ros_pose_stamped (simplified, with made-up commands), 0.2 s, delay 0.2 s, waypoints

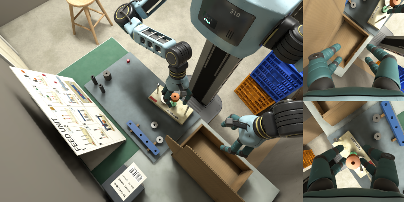R 376 61 122, 18 29 -94, 85 -53 0, 43, tips 19 -30 131, 19 30 131, -19 22 130, -19 -25 132. L 395 291 246, 14 -20 -97, -81 -58 0, 58, tips 19 37 131, 19 -37 131, -19 -38 131, -19 38 131. Base. Camera 673 217 847, -28 -28 -92, -73 69 1
right_pose: {position: {x: 0.3759, y: 0.0608, z: 0.1225}, orientation: {x: -0.860, y: -0.479, z: -0.153, w: 0.084}}
right_gripper: {position: 0.0434}
right_thumb: {thumb_x: 0.0186, thumb_y: -0.0300, thumb_z: 0.1313}
right_index: {index_x: 0.0186, index_y: 0.0297, index_z: 0.1314}
right_middle: {middle_x: -0.0186, middle_y: 0.0220, middle_z: 0.1303}
right_ring: {ring_x: -0.0186, ring_y: -0.0248, ring_z: 0.1320}
left_pose: {position: {x: 0.3953, y: 0.2913, z: 0.2465}, orientation: {x: 0.882, y: -0.454, z: 0.110, w: 0.057}}
left_gripper: {position: 0.0584}
left_thumb: {thumb_x: 0.0186, thumb_y: 0.0373, thumb_z: 0.1314}
left_index: {index_x: 0.0186, index_y: -0.0372, index_z: 0.1309}
left_middle: {middle_x: -0.0186, middle_y: -0.0378, middle_z: 0.1310}
left_ring: {ring_x: -0.0186, ring_y: 0.0378, ring_z: 0.1312}
base: {forward: 0.0000, left: 0.0000, turn_left: 0.000}

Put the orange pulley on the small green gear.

right_pose: {position: {x: 0.3686, y: 0.0524, z: 0.1372}, orientation: {x: -0.863, y: -0.473, z: -0.154, w: 0.083}}
right_gripper: {position: 0.0431}
right_thumb: {thumb_x: 0.0186, thumb_y: -0.0302, thumb_z: 0.1313}
right_index: {index_x: 0.0186, index_y: 0.0300, index_z: 0.1314}
right_middle: {middle_x: -0.0186, middle_y: 0.0065, middle_z: 0.1257}
right_ring: {ring_x: -0.0186, ring_y: -0.0109, ring_z: 0.1285}
left_pose: {position: {x: 0.3950, y: 0.2905, z: 0.2465}, orientation: {x: 0.880, y: -0.458, z: 0.109, w: 0.055}}
left_gripper: {position: 0.0589}
left_thumb: {thumb_x: 0.0186, thumb_y: 0.0374, thumb_z: 0.1309}
left_index: {index_x: 0.0186, index_y: -0.0377, index_z: 0.1307}
left_middle: {middle_x: -0.0186, middle_y: -0.0372, middle_z: 0.1310}
base: {forward: -0.0001, left: -0.0003, turn_left: 0.000}
